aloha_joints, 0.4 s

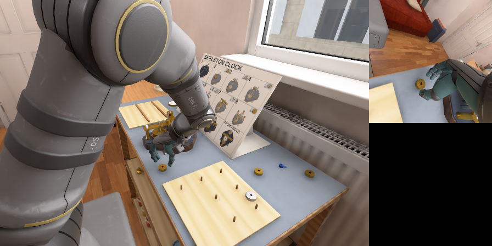R joints 9 23 37 118 30 50 -115, 318 233 35, 0 0 -100, -50 86 0, 35, tips 12 16 104, 20 63 105, 6 64 105. Torso joints 449. Base. Camera 158 -196 428, 41 76 -50, 88 -47 1
[0.162, 0.409, 0.653, 2.055, 0.530, 0.881, -2.012, 0.44, 0.012, 0.016, 0.104, 0.020, 0.063, 0.105, 0.006, 0.064, 0.105, 0.449, 0.000, 0.000, 0.000]

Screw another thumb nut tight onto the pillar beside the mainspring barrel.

[0.154, 0.465, 0.642, 2.075, 0.522, 0.817, -2.043, 0.44, 0.012, 0.015, 0.104, 0.020, 0.064, 0.105, 0.006, 0.064, 0.105, 0.449, 0.000, 0.000, 0.000]
